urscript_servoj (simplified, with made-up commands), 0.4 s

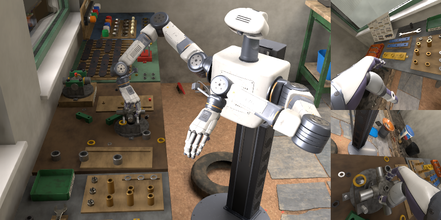R joints 42 115 -72 112 131 -61 -110, 263 -502 104, 7 -17 -98, -1 99 -17, 51, tips 16 14 124, 22 80 125, 9 81 125, -10 43 56, -22 42 51. L joints 102 35 -80 123 70 -97 85, 476 72 302, 0 0 -100, -100 0 0, 96, tips 15 12 123, 21 -106 124, 4 -106 125, -13 -107 122, -28 -104 102. Torso joints 680. Base. Camera 1330 675 1085, -64 -56 -52, -67 75 1
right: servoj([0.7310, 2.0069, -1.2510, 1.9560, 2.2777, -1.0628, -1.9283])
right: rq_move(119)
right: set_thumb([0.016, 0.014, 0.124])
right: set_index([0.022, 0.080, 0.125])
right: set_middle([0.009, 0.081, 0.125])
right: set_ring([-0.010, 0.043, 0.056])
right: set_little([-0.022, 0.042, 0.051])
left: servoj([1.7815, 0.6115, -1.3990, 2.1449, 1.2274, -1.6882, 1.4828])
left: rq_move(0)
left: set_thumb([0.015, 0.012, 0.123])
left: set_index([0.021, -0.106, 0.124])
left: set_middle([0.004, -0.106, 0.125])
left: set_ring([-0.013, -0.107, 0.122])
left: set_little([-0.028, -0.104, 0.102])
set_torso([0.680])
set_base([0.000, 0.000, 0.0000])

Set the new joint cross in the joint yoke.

right: servoj([0.7283, 2.0052, -1.2612, 1.9642, 2.2708, -1.0469, -1.9268])
right: rq_move(159)
right: set_thumb([0.018, 0.056, 0.111])
right: set_index([0.021, 0.057, 0.120])
right: set_middle([0.006, 0.059, 0.118])
right: set_ring([-0.011, 0.042, 0.056])
left: servoj([1.7807, 0.6178, -1.3979, 2.1507, 1.2273, -1.6870, 1.4831])
set_base([0.000, 0.000, -0.0003])
